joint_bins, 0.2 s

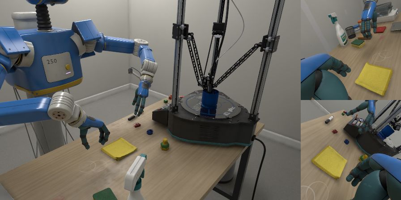R joints 44 52 -36 92 -89 72 136, 574 -165 137, 0 0 -100, 21 98 0, 42, tips 15 18 124, 21 75 126, 4 76 125. L joints 49 70 -55 109 99 -44 4, 522 136 156, -23 -30 -93, -75 67 -3, 96, tips 15 12 123, 21 -105 124, 4 -106 125. Torso joints 581. Base. Camera 1169 -613 644, -54 73 -41, 80 60 2

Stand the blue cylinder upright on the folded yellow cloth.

118 142 134 139 131 126 132 113 128 128 128 128 128 128 128 128 128 116 143 135 136 130 147 154 255 128 128 128 128 128 128 128 128 128 128 128 128 128
